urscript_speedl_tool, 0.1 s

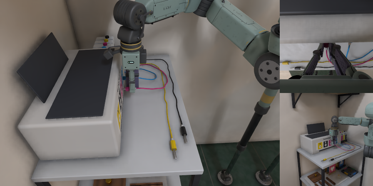R -47 404 533, -5 100 0, 0 0 100, 14. Camera 479, -3 63 77, 100 5 0

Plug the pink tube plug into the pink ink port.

speedl(in_tool([0.049, -0.001, 0.002, 0.00, 0.00, 0.00]), a=5)
rq_move(255)
